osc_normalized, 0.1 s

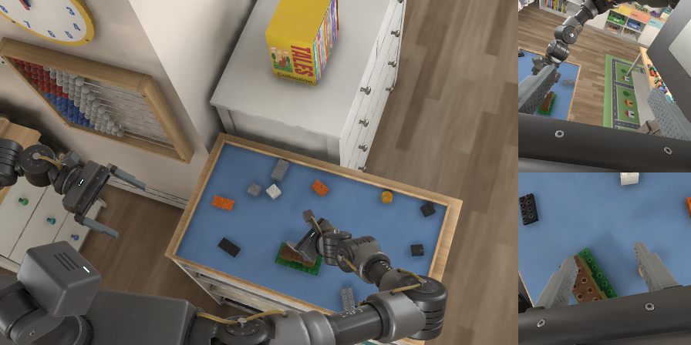R 468 -264 98, 36 55 -75, 83 -55 -1, 68. L 348 57 527, -27 -92 -28, -96 24 11, 110. Camera -5 -452 1615, 38 20 -90, 16 -98 -15

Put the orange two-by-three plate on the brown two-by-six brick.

[0.053, -0.006, -0.004, -0.006, 0.004, -0.106, -0.24, 0.000, 0.000, 0.000, 0.000, 0.000, 0.000, -1.00]
